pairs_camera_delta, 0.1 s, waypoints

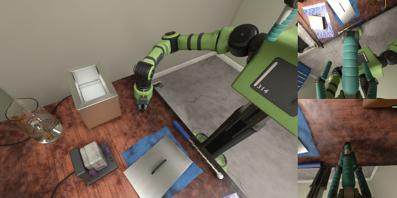R -32 35 701, -6 62 78, -88 -40 24, 17. L 235 -86 207, -6 61 79, -53 -69 50, 102. Camera 1552, 6 -61 -79

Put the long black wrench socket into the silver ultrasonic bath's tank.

R: position x=-1 y=-23 z=-29 rotation rx=+0.1 ry=+0.9 rz=+0.0 grip=-17 | L: position x=+1 y=+0 z=+0
